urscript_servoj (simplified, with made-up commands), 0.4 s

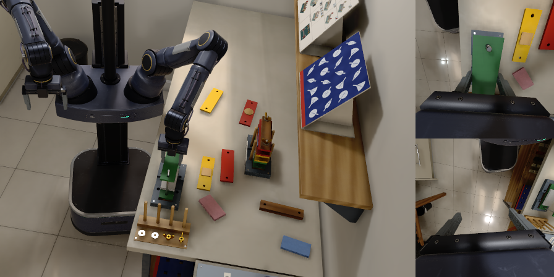R joints -9 6 6 96 -20 84 18, 391 -213 382, 0 0 -100, 0 100 0, 110. L joints 25 37 34 100 -48 60 17, 471 231 159, -1 0 -100, 27 96 0, 55. Torso joints 568. Base. Camera 1623 23 1535, -66 19 -72, 15 98 13
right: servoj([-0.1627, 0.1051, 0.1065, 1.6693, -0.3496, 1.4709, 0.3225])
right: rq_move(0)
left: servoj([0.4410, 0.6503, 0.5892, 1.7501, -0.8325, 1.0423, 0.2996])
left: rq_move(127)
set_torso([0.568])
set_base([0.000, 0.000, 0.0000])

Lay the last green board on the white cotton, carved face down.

right: servoj([-0.1627, 0.1047, 0.1065, 1.6705, -0.3496, 1.4703, 0.3226])
left: servoj([0.4395, 0.7711, 0.5131, 1.7699, -0.9478, 0.9142, 0.3691])
left: rq_move(162)
